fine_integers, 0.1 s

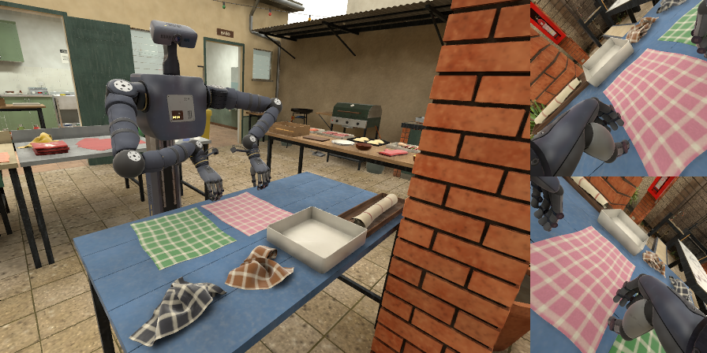R 338 10 69, 1 0 -100, 100 9 1, 26, tips 15 26 124, 21 67 125, 4 68 125, -12 68 122, -28 70 109. L 367 241 68, -1 0 -100, -98 19 1, 26, tips 15 -26 124, 21 -67 125, 4 -67 125, -13 -68 121, -27 -70 109. Base. Camera 1220 -620 529, -65 69 -32, 72 69 4
33785,1009,6883,21120,23182,49,2584,1492,2644,12382,2128,6701,12505,420,6756,12492,-1235,6752,12197,-2798,6982,10943,36667,24064,6766,19996,-24146,-49,2564,1476,-2649,12449,2110,-6700,12510,381,-6725,12537,-1267,-6787,12138,-2750,-6987,10897,0,0,0

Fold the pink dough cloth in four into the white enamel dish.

32310,1109,4773,21112,23195,43,2574,1507,2634,12381,2126,6707,12504,423,6762,12489,-1233,6758,12194,-2792,7001,10944,34328,23664,4652,20006,-24147,-47,2549,1489,-2624,12453,2105,-6638,12509,386,-6663,12534,-1265,-6834,12137,-2761,-7036,10898,18,0,4
